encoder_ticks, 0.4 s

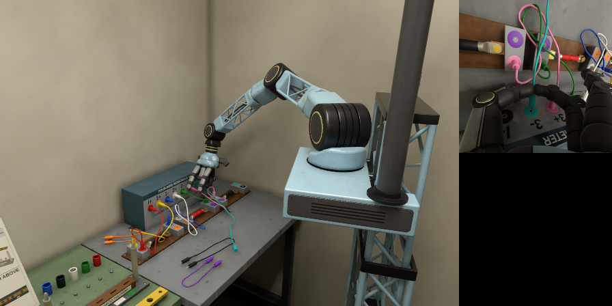R joints 65 79 37 67 -25 54 -114, 647 -498 96, 8 34 -94, 18 92 35, 0, tips 0 -14 159, 30 96 176, 0 5 162, -30 95 176. Torso joints 736. Base. Camera 77 1042 832, 26 -91 -32, -96 -28 1
2793,2949,2463,2810,1763,2666,755,0,0,-14,159,30,96,176,0,5,162,-30,95,176,736,0,0,2048

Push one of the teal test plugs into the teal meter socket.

2789,2942,2467,2808,1766,2669,756,0,0,8,142,30,95,176,0,-28,132,-30,95,175,736,0,0,2048
